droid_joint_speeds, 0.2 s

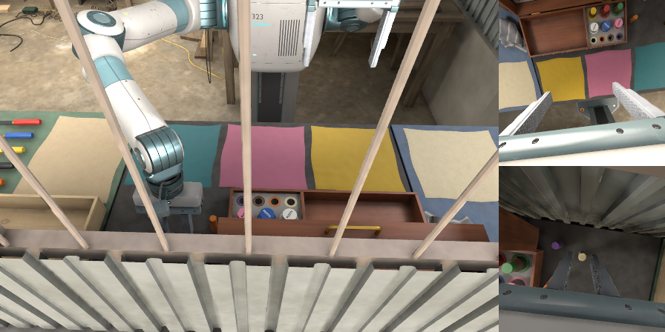R joints 109 26 -117 71 -75 70 -140, 789 -222 77, 20 1 -98, 0 -100 -1, 37. L joints 141 26 -106 92 -45 97 -118, 509 119 375, 0 0 -100, 0 -100 0, 128. Torso joints 554. Base. Camera 1144 -45 784, -64 -3 -77, -3 100 -1

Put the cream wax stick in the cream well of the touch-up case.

[-0.07, 0.00, -0.01, 0.02, -0.06, -0.07, 0.03, 0.71, 0.00, 0.00, 0.00, 0.00, 0.00, 0.00, 0.00, 0.00, 0.000, 0.000, 0.000, 0.00]
